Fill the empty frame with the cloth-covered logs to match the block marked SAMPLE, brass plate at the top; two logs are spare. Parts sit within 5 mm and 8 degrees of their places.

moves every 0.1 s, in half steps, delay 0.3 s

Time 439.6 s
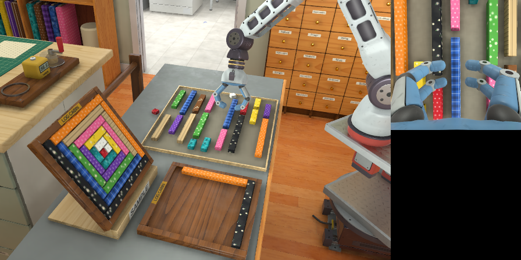C535 R530677537489590457403500525031t518476631i518523631m482524630r482476630e605556544

Rt500503500i500495500m500495500r500505500
Rt500504500i500495500m500495500r500505500
Rt500504500i500495500m500495500r500505500
Rt500504500i500495500m500499500r500501500
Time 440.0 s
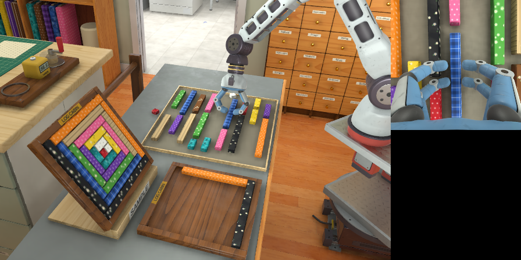C535 R531681537489590458403501526022t518479631i518517631m482518630r482481630e603558545

Rt500504500i500495500m500500499r500500499
Rt500504500i500495500m500500499r500500499
Rt500504500i500495500
Rt500504500i500495500
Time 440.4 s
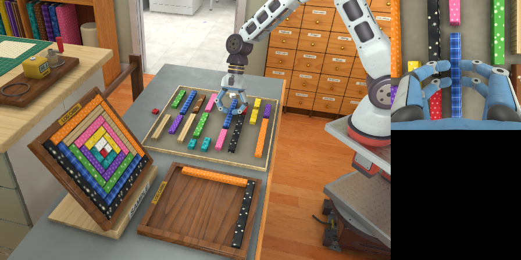C535 R531681537489590458403501526011t518484631i518512631m482516631r482484631e603558545

Rt500504500
Rt500504500
Rt500504500
Rt500505499
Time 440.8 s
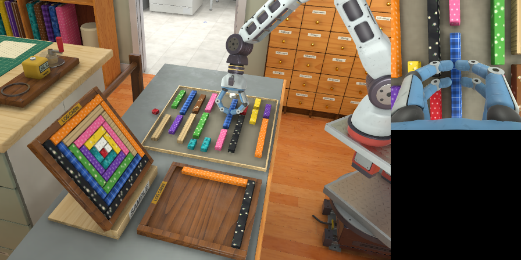C535 R531681537489590458403501526000t518489631i518506631m482516631r482484631e603558545

Rt500501498i500496498m500497499r500503499
Ri500495497
Rt500501498i500494497m500496499r500505499
R500492500m500496498
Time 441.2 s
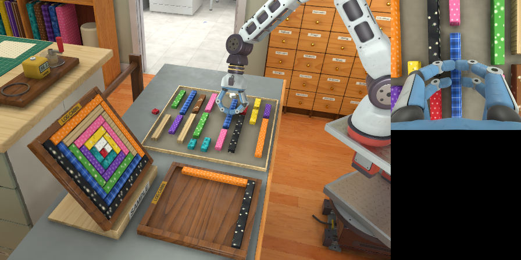C535 R531681537489590458403501526000t518493632i518506632m482516631r482484631e603558545

R501482498501500503500r500504498
R499466486r500504498
R499450465
R495450435
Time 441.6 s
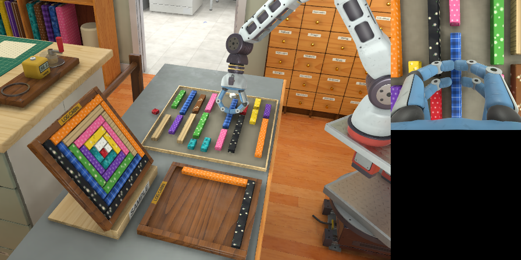C535 R531680537489590458403500526000t518492631i518504631m482516631r482484631e603558545

R493462409
R492480390i500497498
R491490383t500502498
R491496383
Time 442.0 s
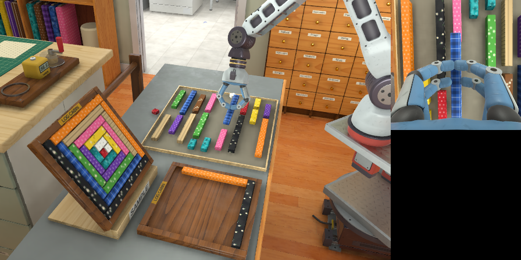C535 R530671528488590458403499526000t518492631i518504631m482516631r482484631e608553540

R491498383
R491498383497502501500t500501499
R491500383
R490500385
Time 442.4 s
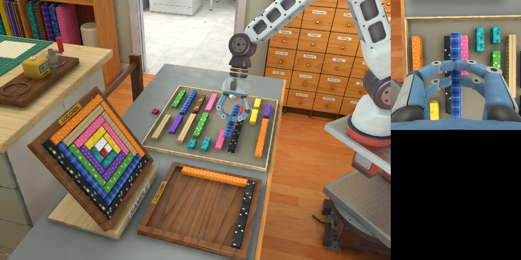C535 R529669505489590459403500526000t518491630i518504631m482516631r482484631e609552530

R491500383
R491500383i500498498
R491500383
R490500385499500502500
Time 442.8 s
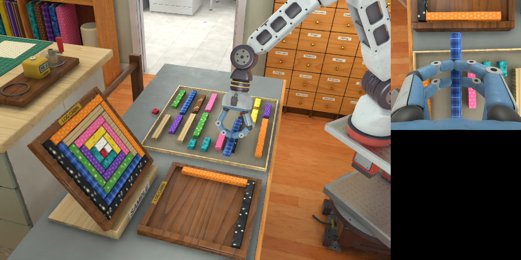C535 R527669481488590458404500527000t518491631i518504631m482516631r482484631e608553520

R491498383
R491498383
R491498383
R491502383499502502500
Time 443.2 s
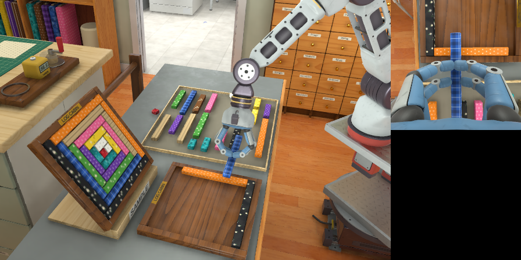C535 R526669457488590458404500527000t518491630i518504630m482516631r482484631e606556509

R491504383
R492508390
R491510404
R494512428
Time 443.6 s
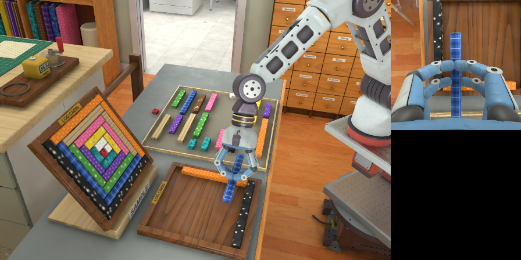C535 R524669433487590459404499527000t518491630i518504630m482516631r482484631e603560498

R498514458
R499512481
R499508493
R499504497
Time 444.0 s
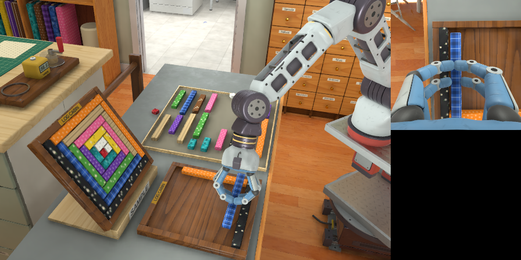C535 R523671415487590459404499527000t518491630i518504630m482516631r482484631e600567487

hold
hold
hold
hold
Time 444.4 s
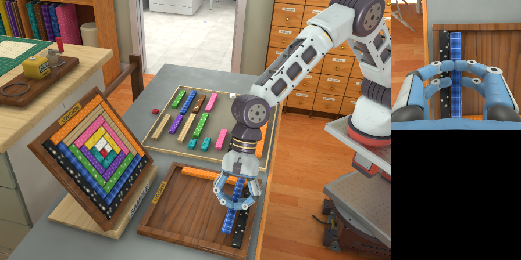C535 R523673413487590458404499528000t518491630i518504630m482516631r482484631e599569486

R502506501499500497500
R504514500
R504520500
R505520498
R504516500
R504510502t500501499
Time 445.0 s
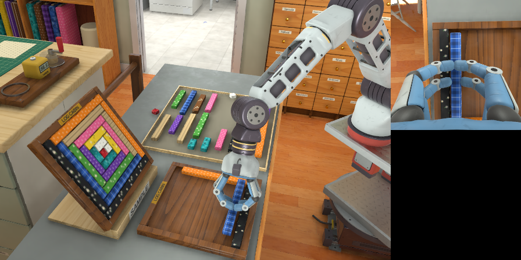C535 R524675414488590458404500528000t518491630i518504630m482516631r482484631e599570485

R505506503
R507504504
hold
R504502502m500495498
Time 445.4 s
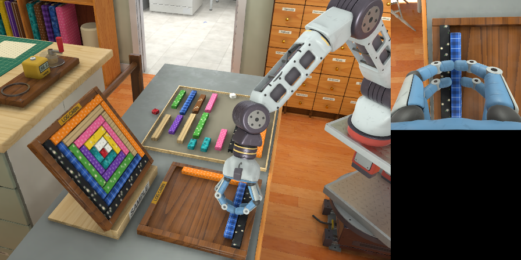C535 R525678414488590458404500528000t518491630i518504630m482516631r482484631e598570485

hold
hold
hold
Rt500499500i500500499m500496498r500502499
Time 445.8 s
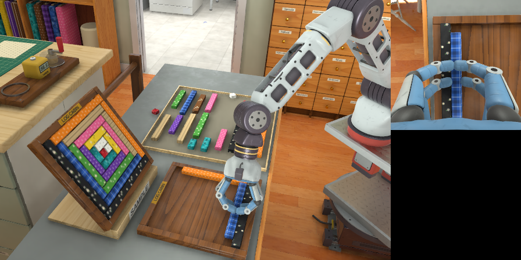C535 R525678414488590458404500528000t518491630i518504630m482517631r482485631e599570485

Rt500492501i500510501m500501499r500497499
R502500501t500484501i500521501m500507499r500491500
R501496503t500483501i500522501m500509499r500489500
R499484502t500489501m500508500
R496474507t500496501i500507500
R484464525t500499500
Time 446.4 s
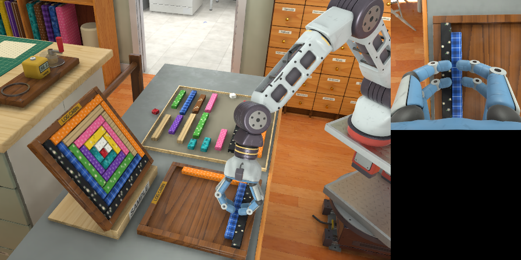C535 R526678414488590458404500527014t518483631i518513631m482518631r482482630e599570485

R469462552t500501499
R456468576
R444480593t500502499i500499500
R441490600
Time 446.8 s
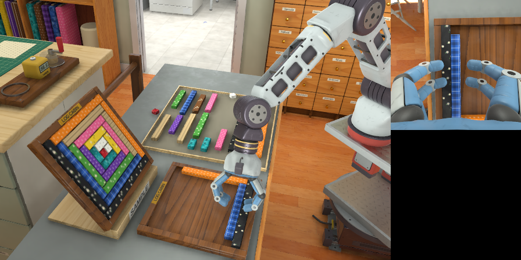C535 R524673416488590458404500527039t518472632i518527631m482526631r482474631e600568487

R440496601
R441498600
R440500601
R440502601
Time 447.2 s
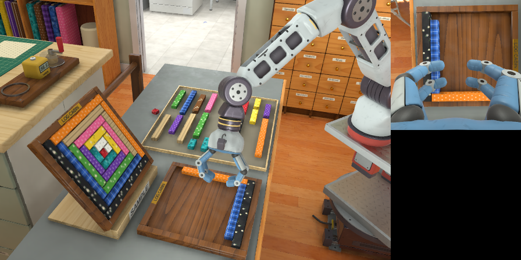C535 R514669434488590458404500528037t518474631i518527631m482526631r482474631e596566496

R441502602501498498500
R441500600
R441500600
R440500601
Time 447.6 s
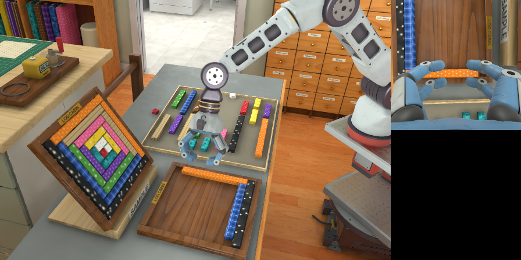C535 R501668454488590458404500527037t518474631i518526631m482526631r482474631e590569506

R440502601
R440502601
R441502600
R440502601
